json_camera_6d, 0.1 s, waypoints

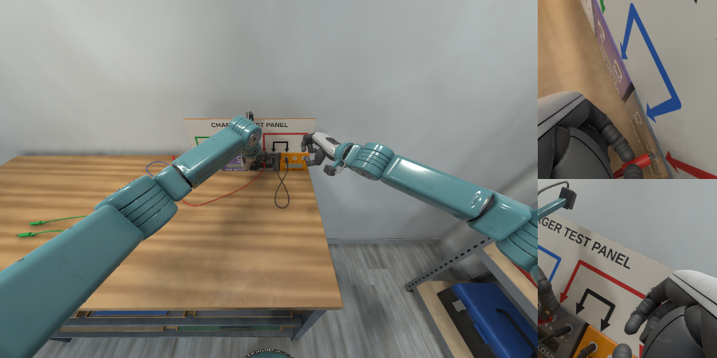R 114 -77 590, -46 31 83, -19 -95 25, 6, tips 18 32 106, 18 62 108, 6 44 74. L -16 -59 672, 64 11 76, 70 -50 -51, 1, tips 18 -33 107, 19 -53 110, 7 -45 63. Base. Head 0 43. Camera 474, 0 -73 -68
{"right": {"position": [0.114, -0.077, 0.590], "rotation": [-0.870, 0.041, -0.491, -0.187, -0.949, 0.253], "gripper": 0.006, "thumb": [0.018, 0.032, 0.106], "index": [0.018, 0.062, 0.108], "middle": [0.006, 0.044, 0.074]}, "left": {"position": [-0.016, -0.059, 0.672], "rotation": [-0.328, -0.857, 0.397, 0.698, -0.503, -0.510], "gripper": 0.001, "thumb": [0.018, -0.033, 0.107], "index": [0.019, -0.053, 0.110], "middle": [0.007, -0.045, 0.063]}, "base": [0.000, 0.000, 0.000], "head": [0.000, 0.750]}

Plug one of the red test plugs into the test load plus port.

{"right": {"position": [0.114, -0.078, 0.590], "rotation": [-0.870, 0.041, -0.491, -0.187, -0.949, 0.253], "gripper": 0.006, "thumb": [0.018, 0.031, 0.106], "index": [0.018, 0.063, 0.108], "middle": [0.006, 0.044, 0.074]}, "left": {"position": [-0.016, -0.059, 0.672], "rotation": [-0.325, -0.860, 0.395, 0.699, -0.499, -0.513], "gripper": 0.000, "thumb": [0.018, -0.032, 0.107], "index": [0.019, -0.054, 0.110], "middle": [0.007, -0.045, 0.063]}, "base": [0.000, 0.000, 0.000], "head": [0.008, 0.749]}
